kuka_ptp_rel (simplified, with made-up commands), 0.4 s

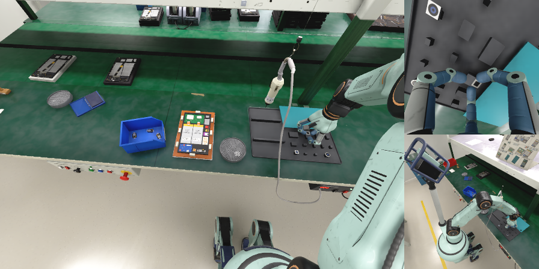R joints 24 33 93 7 43 -27, 469 -213 16, 1 0 -100, 100 -2 1, 21, tips 0 -19 132, 17 9 132, -16 9 132. Torso joints 160. Base. Head 5 58. Camera 50 216 636, 53 5 -85, 9 -100 0

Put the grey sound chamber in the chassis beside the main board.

PTP_REL {A1 0.05, A2 -0.56, A3 -0.02, A4 -0.05, A5 0.57, A6 0.04}
GRIP(6.4)
